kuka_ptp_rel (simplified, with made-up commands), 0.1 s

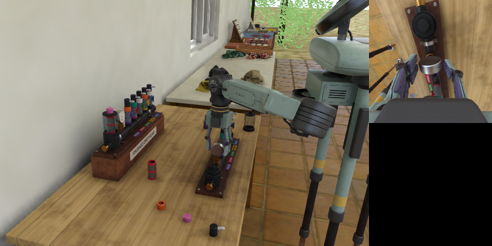R joints -83 109 73 131 65 90 60, 553 71 926, -1 0 -100, 94 -35 -1, 61. Torso joints 613. Base. Camera 559 1189 1459, 10 -93 -36, -99 -12 2

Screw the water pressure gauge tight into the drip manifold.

PTP_REL {A1 0.02, A2 -0.76, A3 0.10, A4 0.04, A5 0.52, A6 0.24, A7 -12.38}
SET_torso({t1 1.6})
